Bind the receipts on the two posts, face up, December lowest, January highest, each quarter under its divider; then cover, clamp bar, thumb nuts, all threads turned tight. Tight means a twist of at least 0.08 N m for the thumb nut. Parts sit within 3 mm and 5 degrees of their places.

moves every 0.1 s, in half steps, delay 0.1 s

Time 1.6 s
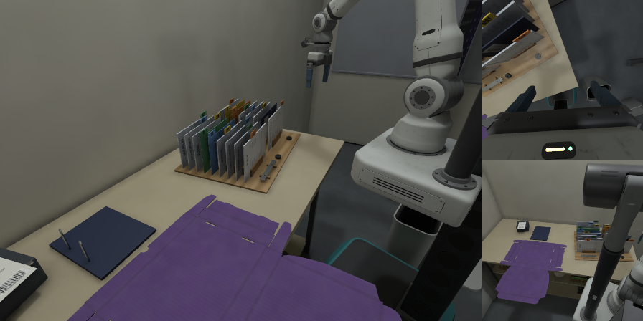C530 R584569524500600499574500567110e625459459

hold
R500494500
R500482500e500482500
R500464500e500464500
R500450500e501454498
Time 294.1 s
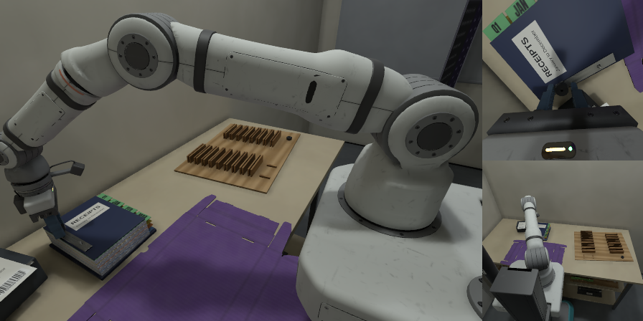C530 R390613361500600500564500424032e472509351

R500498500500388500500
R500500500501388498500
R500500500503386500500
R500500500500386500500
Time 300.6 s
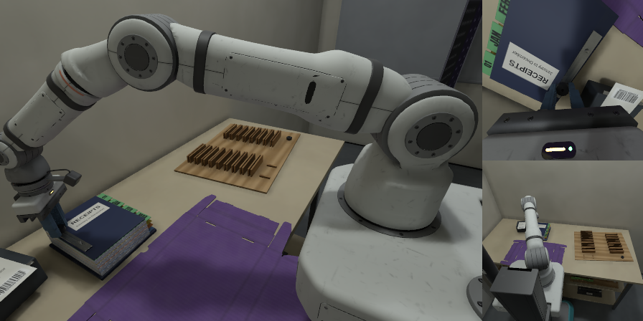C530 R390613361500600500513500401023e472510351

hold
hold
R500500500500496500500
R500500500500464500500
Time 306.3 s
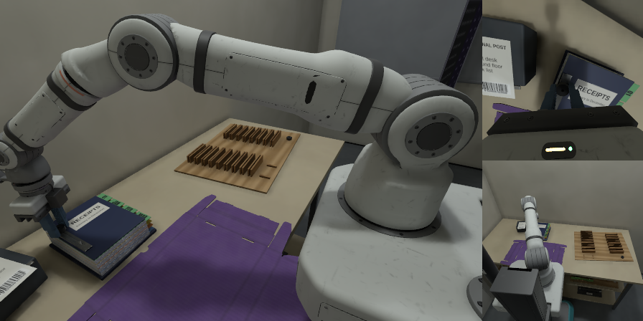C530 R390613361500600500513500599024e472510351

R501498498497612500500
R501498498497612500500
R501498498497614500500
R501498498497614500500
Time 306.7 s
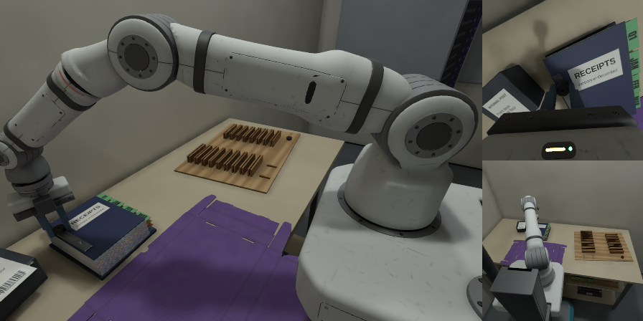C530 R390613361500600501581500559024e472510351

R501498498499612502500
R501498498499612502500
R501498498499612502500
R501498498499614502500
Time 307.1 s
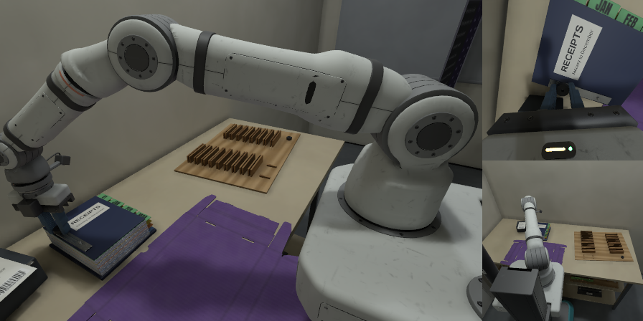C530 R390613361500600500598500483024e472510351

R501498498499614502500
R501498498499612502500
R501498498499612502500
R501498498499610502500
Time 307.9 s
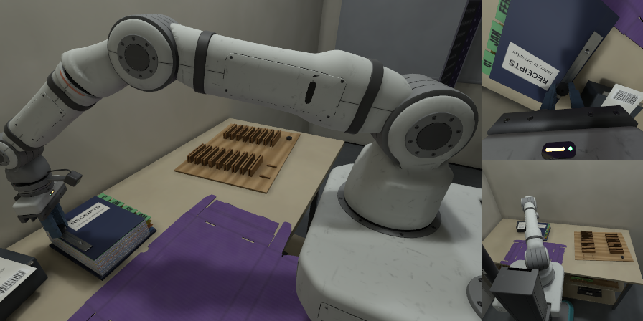C530 R390613361500600500514500401023e472510351

hold
hold
R501498498500500500510
R501498498500500500509
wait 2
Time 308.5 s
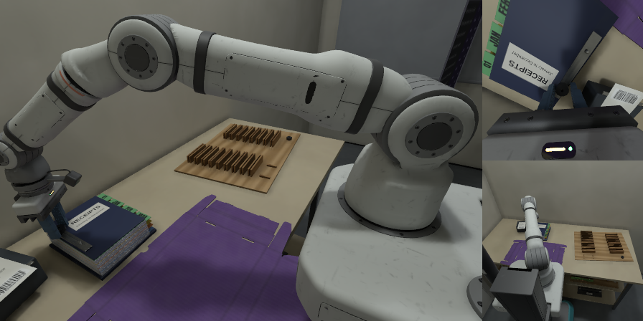C530 R390613361500600500513500401034e472510351

R500500500500496500500
R500500500500464500500
R500500500500424500500
R500500500500398500500
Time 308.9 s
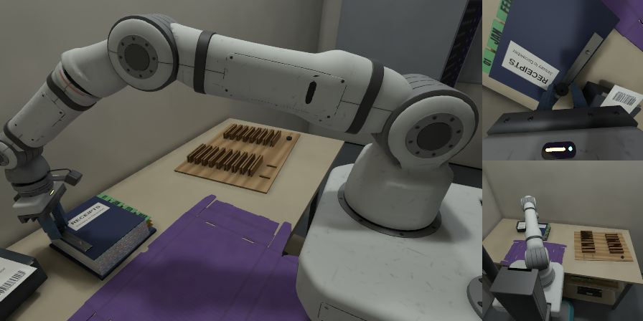C530 R390613361500600500523500403032e472510351

R502500501500392500500
R502498501500392500500
R500498500502392501500
R500498500502392501500
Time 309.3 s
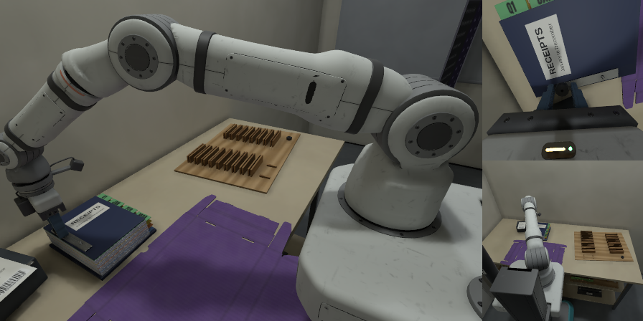C530 R390613361500600500583500444032e472510351

R501500498501392498500
R500500500501392498500
R500500500500392500500
R500498500500392500500
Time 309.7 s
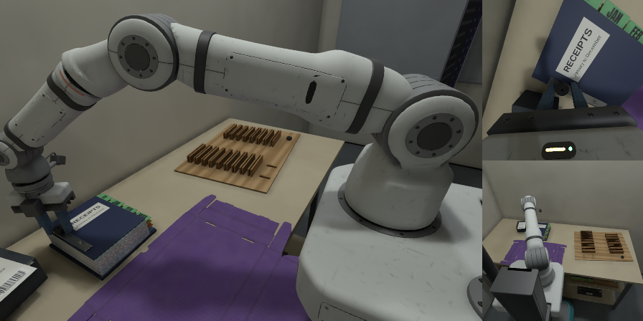C530 R390613361500600500598500518032e472510351

R500498500501394498500
R500500500503392500500
R500500500500392500500
R503500500500392500500
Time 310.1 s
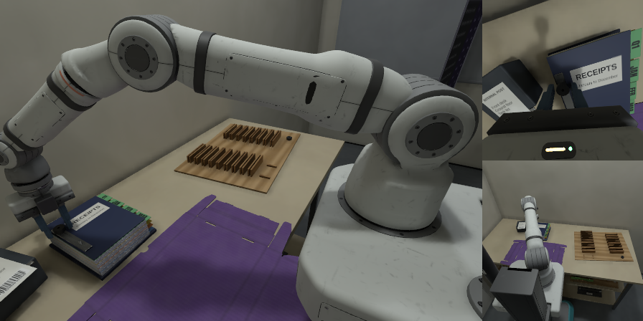C530 R390613361500600500558500581032e472510351

R500500500500392500500
R500500500502392501500
R500498500503392500500
R502498501501392498500
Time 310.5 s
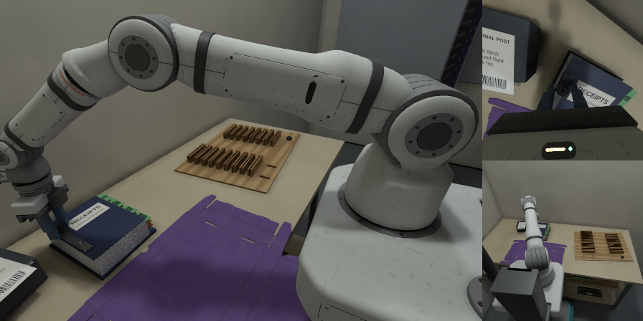C530 R390613361500600500485500599032e472510351

R501498498501392498500
R500500500500394500500
R500500500500392500500
R500500500500392500500
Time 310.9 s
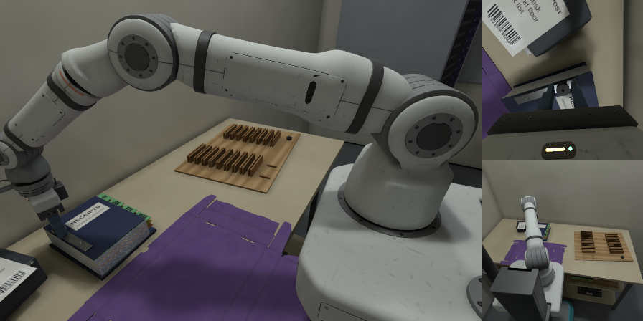C530 R390613361500600500420500560032e472510351

R500500500502392501500
R501500498502392501500
R501498498502396501500
R500498500500428500500
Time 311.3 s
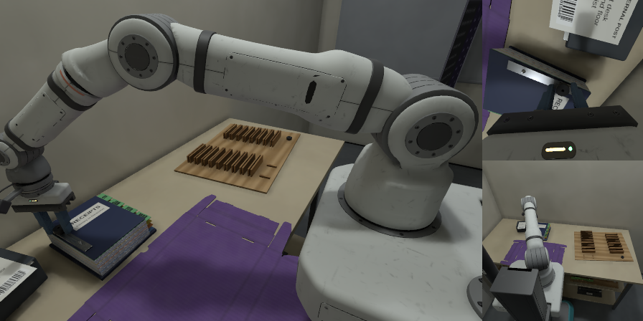C530 R390613361500600500401500487032e472510351

R500498500500468500500
hold
R500500500500500500482
hold
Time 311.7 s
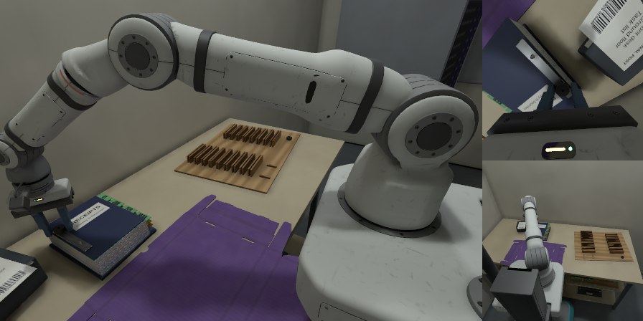C530 R390613361500600500410500456032e472509351

hold
hold
hold
hold
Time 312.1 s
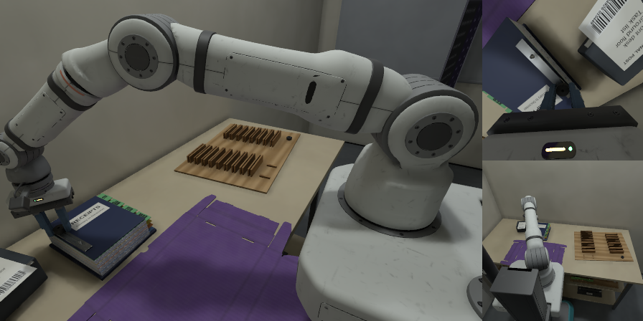C530 R390613361500600500410500456025e472510351

R500498500500502500490
R500498500500536500500
R500498500500582500500
R500498500500608500500
R500498500500614500500
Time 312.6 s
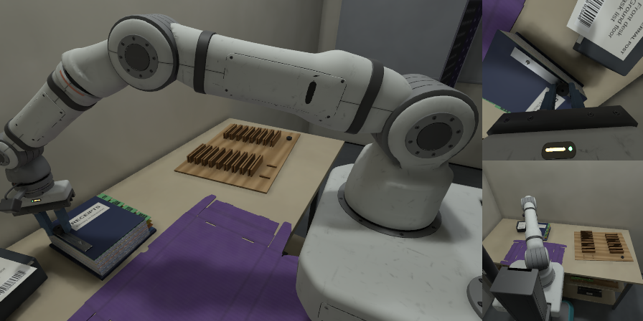C530 R390613361500600500402500482025e472510351

R501498498500616500500
R501498498499616502500
R501498498499616502500
R501498498497616500500
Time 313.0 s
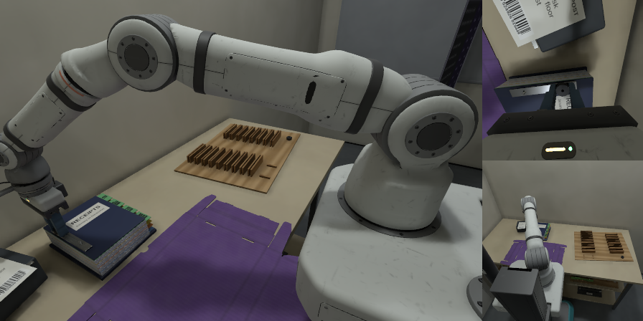C530 R390613361500600501420500560025e472510351

R501498498497616500500
R501498498499616502500
R501498498499616502500
R501498498497616500500
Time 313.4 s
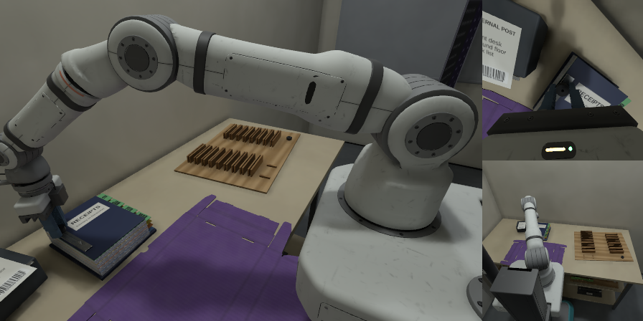C530 R390613361500600501490499600025e472510351

R501498498497616500500
R501498498499616502500
R501498498499616502500
R501498498499612502500
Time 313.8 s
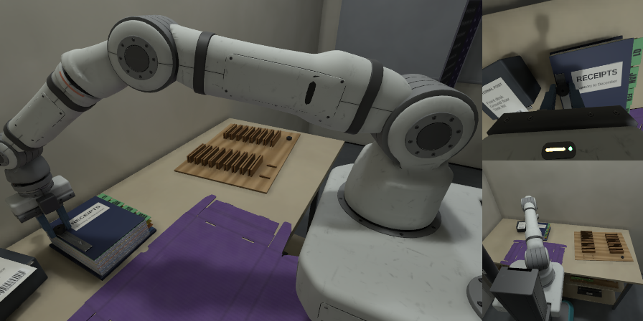C530 R390613362500600501567499574025e472510351

R501498498499588502500
R501498498499556502500
R501498498499538502500
R501498498499532502500
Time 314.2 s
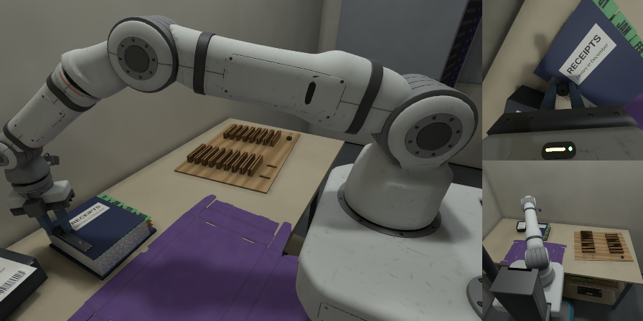C530 R390613362501600501598499521025e472510351

R501498498499532502500
R501498498499530502500
R501498498499530502500
R501498498499530502500
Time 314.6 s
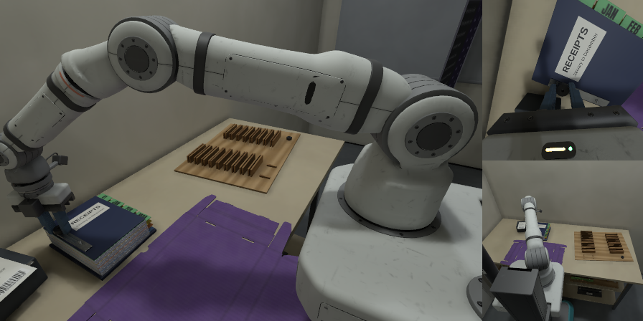C530 R390613362501600501600499498025e472510351

R501498498499526502500
R501498498499518502500
R501498498499514502500
R501498498499514502500
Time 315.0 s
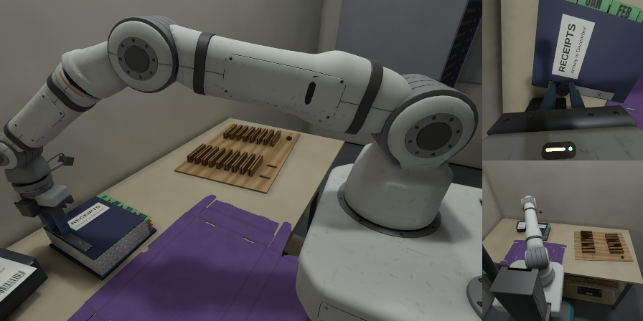C530 R390613362501600500598499480025e472510351

R501498498499514502500
R501498498500512503500
R501498498500512503500
R501498498500512500500
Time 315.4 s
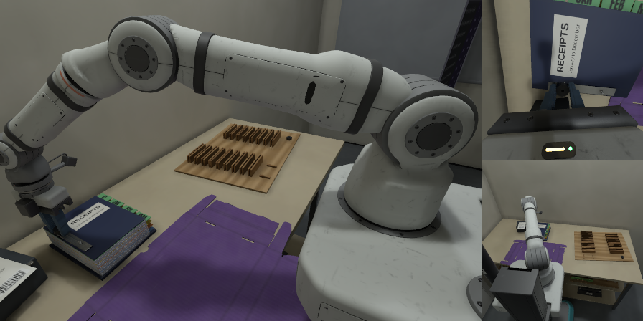C530 R390613362500600500595500470025e472510351

R501498498500512500500
R501498498499512502500
R501498498499514502500
R501498498500514500500
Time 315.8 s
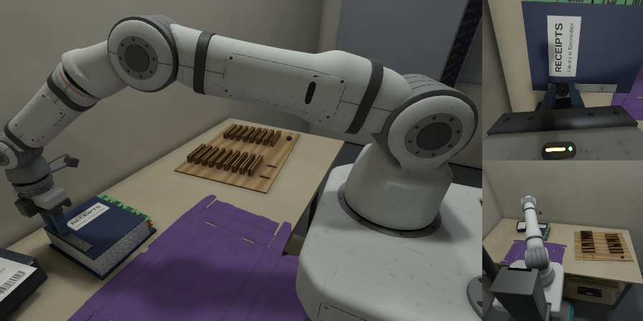C530 R390613362500600500592500461025e472510351

R501498498500512500500
R501498498499512502500
R501498498499514502500
R501498498500514500500
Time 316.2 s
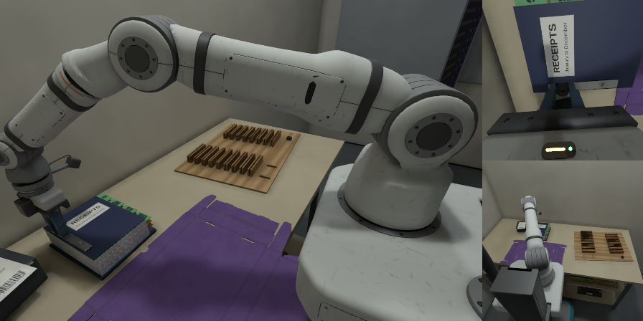C530 R390613362500600500588500452025e472510351

R501498498500512500500
R501498498500512500500
R501498498500514500500
R501498498502514501500
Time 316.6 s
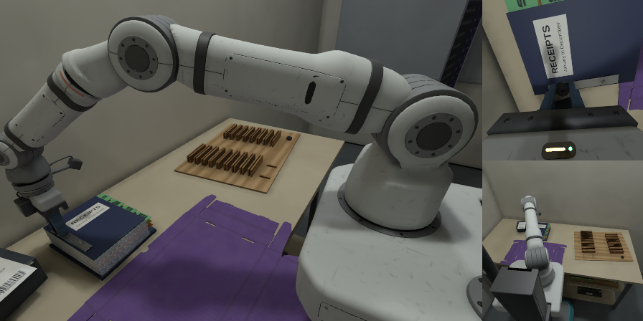C530 R390613362501600500583500444025e472510351

R501498498500514503500
R501498498499514502500
R501498498500514500500
R501498498500512500500
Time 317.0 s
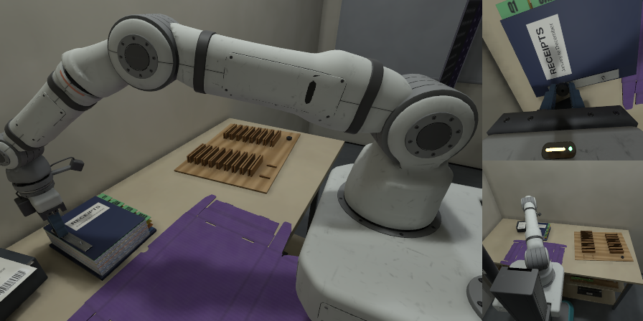C530 R390613362500600500577500436025e472510351

R501498498500512500500
R501498498500514500500
hold
hold
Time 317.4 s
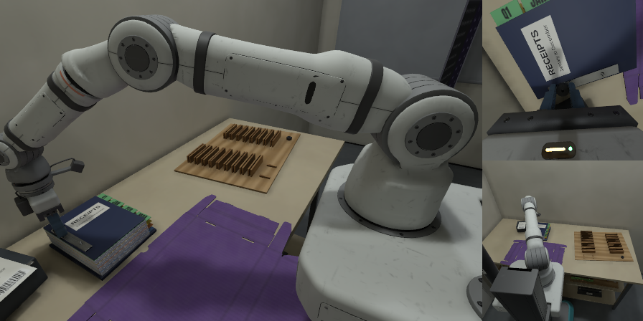C530 R390613362500600500571500429025e472510351

R501498498500506500500
R501498498500512500500
R501498498500514500500
R501498498500514500500
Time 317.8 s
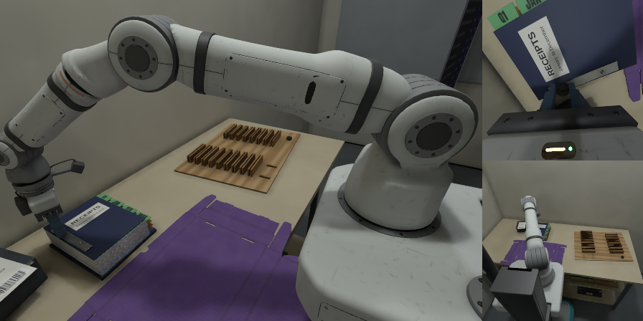C530 R390613362500600500567500426025e472510351

R501498498500514500500
R501498498500514500500
R501498498500514500500
R501498498500514500500
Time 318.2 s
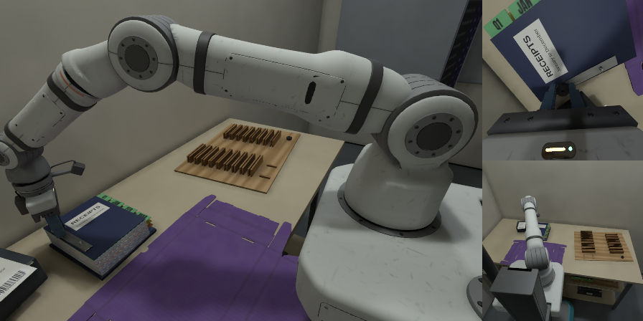C530 R390613362500600500559500419025e472510351

R501498498500516500500
R501498498500514500500
R501498498500510500500
R501498498500508500500
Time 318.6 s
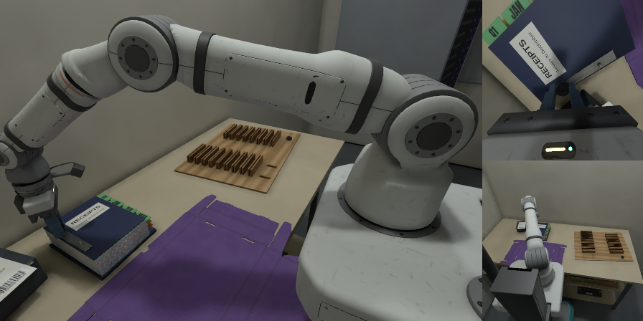C530 R390613361500600500551500414024e472510351

R501498498500506500500
R501498498500504500500
R501498498500504500500
R501498498500506500500
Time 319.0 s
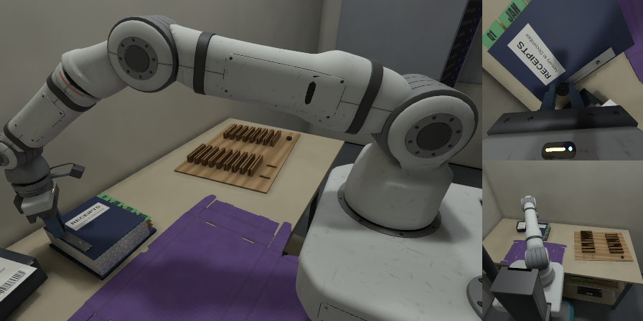C530 R390613361500600500547500412024e472510351

R501498498500508500500
R503498500499512502500
R503498500499514502500
R503498500500514500500
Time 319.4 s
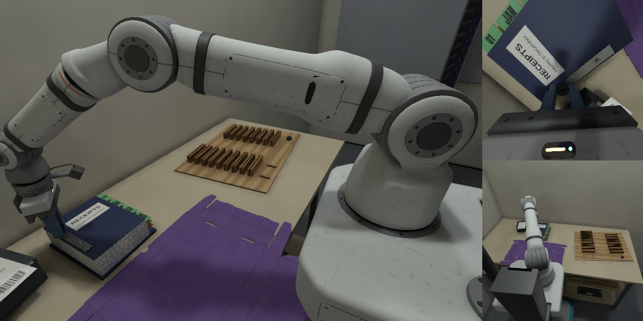C530 R390613361500600500542500409024e472510351

R501498498501512498500
R501498498500512500500
R501498498500514500500
R501498498500514500500
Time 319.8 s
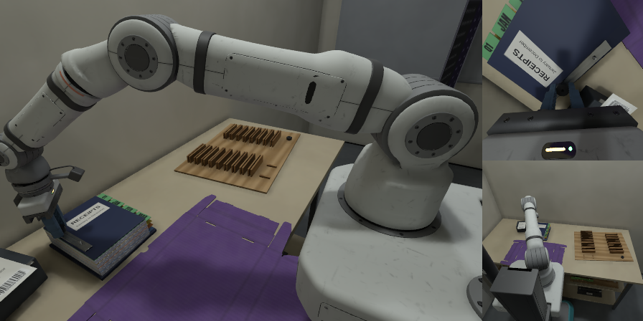C530 R390613361500600500533500406023e472510351

R501498498500514500500
R500498500500498500500
hold
hold
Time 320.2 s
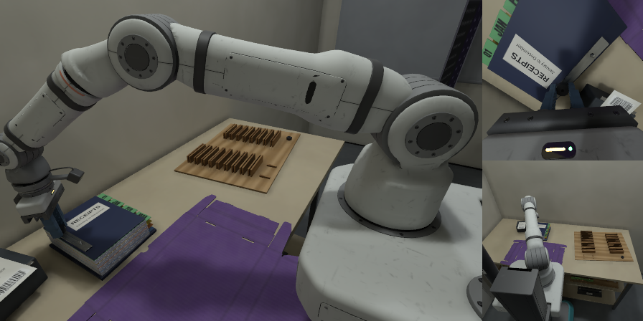C530 R390613361500600500529500404023e472510351

hold
hold
R501498498500500500513
hold
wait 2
